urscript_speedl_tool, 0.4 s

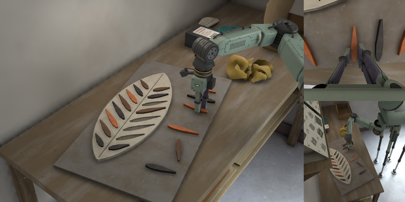R 185 882 1119, 0 100 0, 50 0 86, 18. Base. Camera 917, 0 61 79, 100 -1 0

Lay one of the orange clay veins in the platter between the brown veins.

speedl(in_tool([0.003, -0.002, -0.049, 0.00, 0.00, 0.04]), a=5)
rq_move(226)
set_base([0.000, 0.000, 0.000])
